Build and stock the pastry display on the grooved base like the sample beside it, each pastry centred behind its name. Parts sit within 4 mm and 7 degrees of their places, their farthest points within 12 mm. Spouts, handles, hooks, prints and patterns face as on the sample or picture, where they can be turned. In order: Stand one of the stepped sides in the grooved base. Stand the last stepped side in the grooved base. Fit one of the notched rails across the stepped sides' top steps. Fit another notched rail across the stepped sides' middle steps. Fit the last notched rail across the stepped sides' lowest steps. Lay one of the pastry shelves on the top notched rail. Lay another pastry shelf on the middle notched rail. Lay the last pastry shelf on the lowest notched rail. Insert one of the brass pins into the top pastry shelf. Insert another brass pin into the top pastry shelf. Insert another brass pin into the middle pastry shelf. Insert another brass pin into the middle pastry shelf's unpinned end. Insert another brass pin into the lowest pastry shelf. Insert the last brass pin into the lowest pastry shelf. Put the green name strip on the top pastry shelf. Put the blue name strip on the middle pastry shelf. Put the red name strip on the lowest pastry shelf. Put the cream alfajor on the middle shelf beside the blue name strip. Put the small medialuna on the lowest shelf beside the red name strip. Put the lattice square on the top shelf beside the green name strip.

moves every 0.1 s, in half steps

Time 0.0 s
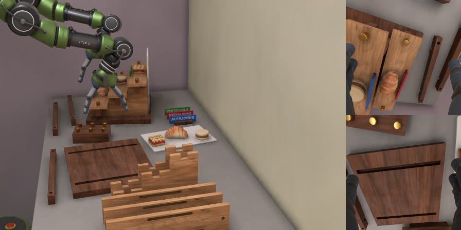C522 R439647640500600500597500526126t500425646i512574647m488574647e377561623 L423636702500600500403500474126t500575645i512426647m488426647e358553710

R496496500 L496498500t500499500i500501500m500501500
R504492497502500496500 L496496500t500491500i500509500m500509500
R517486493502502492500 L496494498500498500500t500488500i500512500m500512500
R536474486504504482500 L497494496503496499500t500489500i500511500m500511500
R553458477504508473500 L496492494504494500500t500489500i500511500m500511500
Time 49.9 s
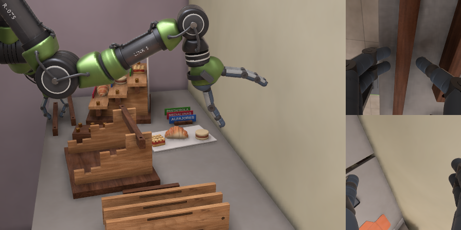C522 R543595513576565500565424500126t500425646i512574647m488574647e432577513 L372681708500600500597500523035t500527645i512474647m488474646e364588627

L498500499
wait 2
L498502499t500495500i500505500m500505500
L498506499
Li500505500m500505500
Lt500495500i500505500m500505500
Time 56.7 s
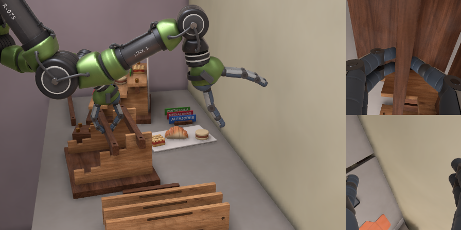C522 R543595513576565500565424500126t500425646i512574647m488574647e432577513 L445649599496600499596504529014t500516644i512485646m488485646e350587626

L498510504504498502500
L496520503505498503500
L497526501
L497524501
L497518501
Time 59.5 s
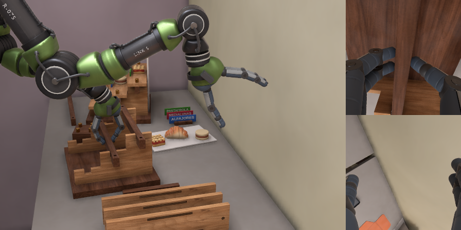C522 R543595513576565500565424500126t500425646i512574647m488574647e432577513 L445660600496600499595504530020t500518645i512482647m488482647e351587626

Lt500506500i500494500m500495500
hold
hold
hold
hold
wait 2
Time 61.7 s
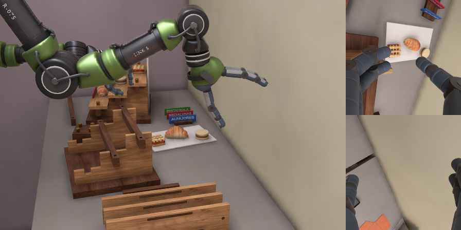C522 R543595513576565500565424500126t500425646i512574647m488574647e432577513 L458627649545582536576444533035t500527646i512474647m488475647e333582620

L539468626522492473500
L528468629521494475500
L518468631519496478500
L506470625518498482500
L494474617515500487500
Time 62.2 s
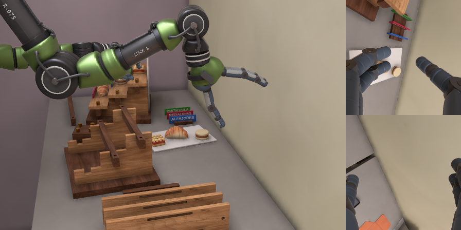C522 R543595513576565500565424500126t500425646i512574647m488574647e432577513 L463620676556567548564428526035t500527646i512474647m488475647e341584611

L480480604511502492500
L471482597509502495500
L458488591507504499500
L446494587505504504500
L427506587501506512500
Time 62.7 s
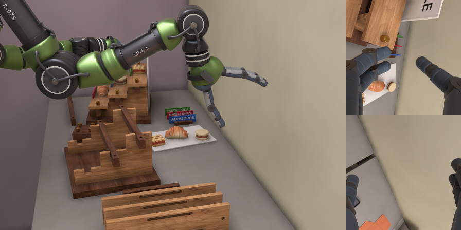C522 R543595513576565500565424500126t500425646i512574647m488574647e432577513 L456618696558564550564426521035t500527646i512474647m488475647e348585606

L410516585496506518500
L395528578491506522500
L385536566487504527500
L382544556484504528500
L379548548481502531500
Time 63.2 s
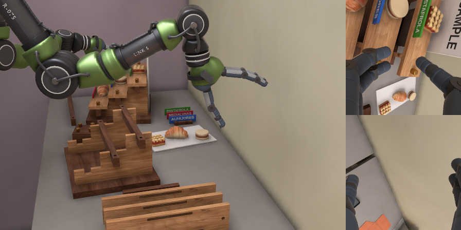C522 R543595513576565500565424500126t500425646i512574647m488574647e432577513 L433625711548577543576439523035t500527646i512474647m488475647e357586605

L380554541480502532500
L381558540478502532500
L383562539475502532500
L387564540475502532500
L390566544475502532500
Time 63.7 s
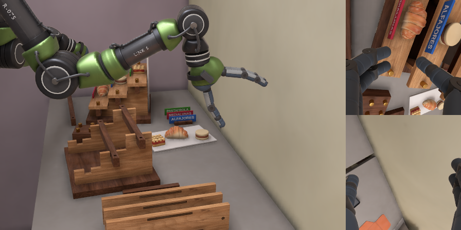C522 R543595513576565500565424500126t500425646i512574647m488574647e432577513 L408638720529591528588463529035t500527646i512474647m488475647e363588613

L392570548473504532500
L400576554473506532500
L408580555473508532500
L424582554474510530500
L443580548476510526500
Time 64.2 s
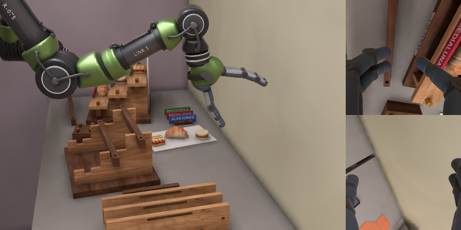C522 R543595513576565500565424500126t500425646i512574647m488574647e432577513 L388656731509599508595489529035t500527646i512474647m488475647e365587634

L463566535481508522500
L478548523488506516500
L488526510493504510500
hold
hold
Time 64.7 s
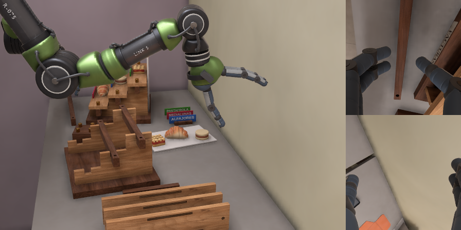C522 R543595513576565500565424500126t500425646i512574647m488574647e432577513 L384664735500600500597500526035t500527646i512474647m488475647e365584647

hold
hold
hold
L498514499
L496530500
L496548500
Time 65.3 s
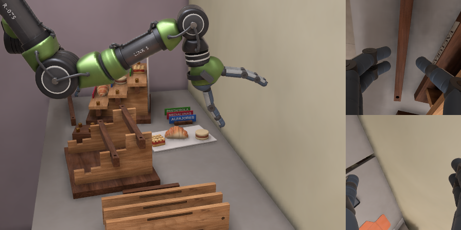C522 R543595513576565500565424500126t500425646i512574647m488574647e432577513 L384666735500600500597500526035t500527646i512474647m488475647e365584648

L496556500
L496556500
L498552499
L498544499
L498536499
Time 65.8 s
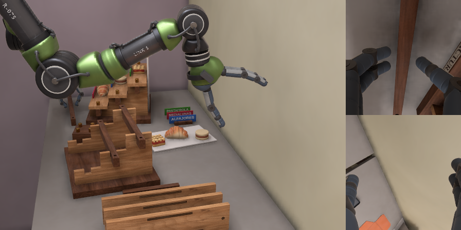C522 R543595513576565500565424500126t500425646i512574647m488574647e432577513 L384678735500600500597500526035t500527646i512474647m488475647e365582654

L499522497
hold
hold
hold
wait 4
L499496497
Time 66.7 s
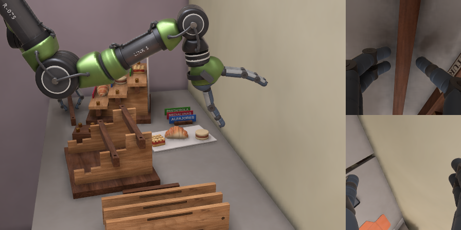C522 R543595513576565500565424500126t500425646i512574647m488574647e432577513 L384681735500600500597500526035t500527646i512474647m488475647e365581656

hold
hold
hold
L498502499t500495500i500505500m500505500
L496506498t500494500i500506500
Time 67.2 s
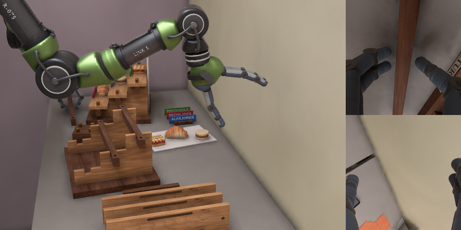C522 R543595513576565500565424500126t500425646i512574647m488574647e432577513 L384681735500600500597500526031t500524646i512477647m488477647e365581656

Lt500494500i500506500m500505500
L498502499501500498500t500494500i500506500m500505500
Lt500494500i500506500m500505500
Lt500494500i500506500m500505500
Lt500500499i500503500m500505500
